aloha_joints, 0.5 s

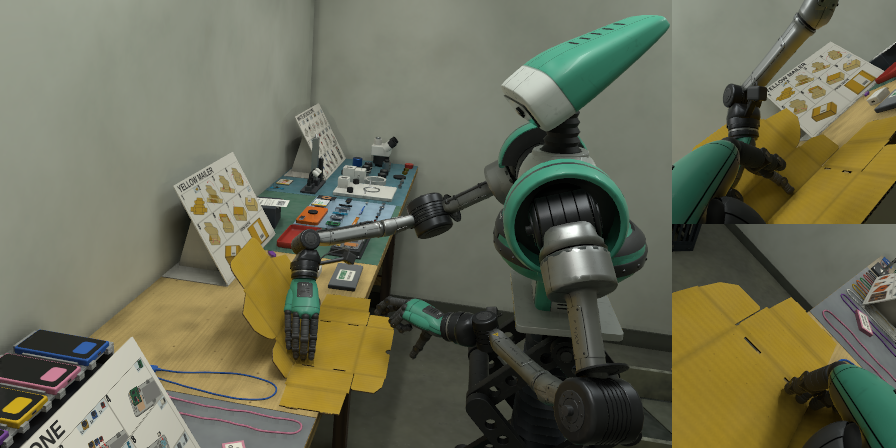R joints 56 10 -60 60 82 -73 -71, 492 43 820, 0 1 -100, -26 97 1, 96, tips 15 -9 123, 21 106 124, 4 106 126, -13 107 122, -28 105 102. L joints -16 43 -53 133 -66 -39 79, 298 17 864, 58 -26 -77, -70 33 -63, 96, tips 15 12 123, 23 -104 125, 6 -106 125, -10 -40 66, -22 -39 60. Torso joints 299. Base. Camera 205 1251 1540, 18 -92 -33, -97 -22 6
[-0.279, 0.755, -0.920, 2.318, -1.155, -0.688, 1.371, 1.00, 0.015, 0.012, 0.123, 0.023, -0.104, 0.125, 0.006, -0.106, 0.125, -0.010, -0.040, 0.066, -0.022, -0.039, 0.060, 0.975, 0.180, -1.044, 1.039, 1.439, -1.268, -1.244, 1.00, 0.015, -0.009, 0.123, 0.021, 0.106, 0.124, 0.004, 0.106, 0.126, -0.013, 0.107, 0.122, -0.028, 0.105, 0.102, 0.299, 0.000, 0.000, 0.000]

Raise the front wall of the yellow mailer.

[-0.267, 0.764, -0.917, 2.278, -1.228, -0.619, 1.454, 0.82, 0.015, -0.003, 0.125, 0.023, -0.093, 0.126, 0.006, -0.095, 0.125, -0.010, -0.040, 0.066, -0.021, -0.039, 0.061, 0.943, 0.267, -1.038, 1.191, 1.425, -1.267, -1.166, 1.00, 0.015, -0.012, 0.123, 0.021, 0.106, 0.125, 0.004, 0.106, 0.125, -0.013, 0.107, 0.122, -0.028, 0.104, 0.102, 0.299, 0.000, 0.000, 0.000]
